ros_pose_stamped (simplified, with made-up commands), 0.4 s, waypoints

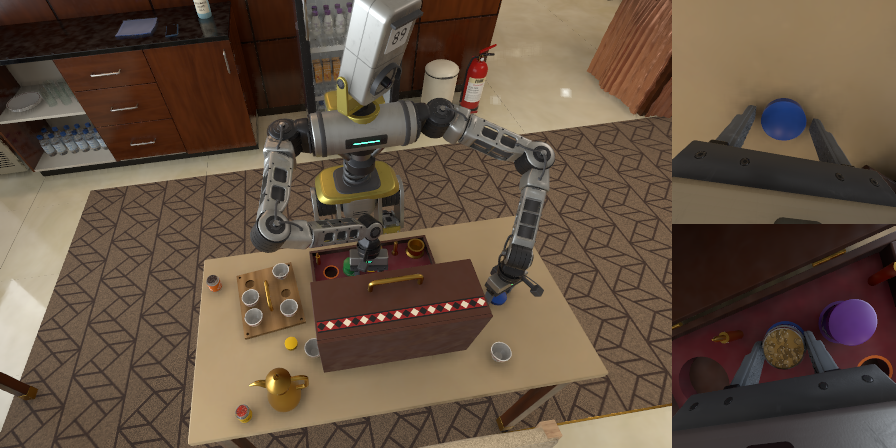R 351 -38 62, 34 -6 -94, -17 -99 0, 55. L 431 354 13, 0 0 -100, 34 -94 0, 76. Base. Camera 950 -186 1105, -64 6 -77, 16 99 -5
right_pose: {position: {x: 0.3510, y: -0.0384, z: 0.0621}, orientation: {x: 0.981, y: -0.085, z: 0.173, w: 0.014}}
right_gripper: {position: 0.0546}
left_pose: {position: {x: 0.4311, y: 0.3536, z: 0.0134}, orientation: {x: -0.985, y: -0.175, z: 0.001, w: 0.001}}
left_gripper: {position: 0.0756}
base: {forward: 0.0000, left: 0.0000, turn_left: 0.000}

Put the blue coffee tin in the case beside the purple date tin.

right_pose: {position: {x: 0.3510, y: -0.0384, z: 0.0510}, orientation: {x: 0.981, y: -0.084, z: 0.174, w: 0.014}}
right_gripper: {position: 0.0448}
left_pose: {position: {x: 0.4310, y: 0.3535, z: 0.0132}, orientation: {x: -0.985, y: -0.174, z: 0.001, w: 0.001}}
base: {forward: -0.0003, left: 0.0000, turn_left: 0.000}
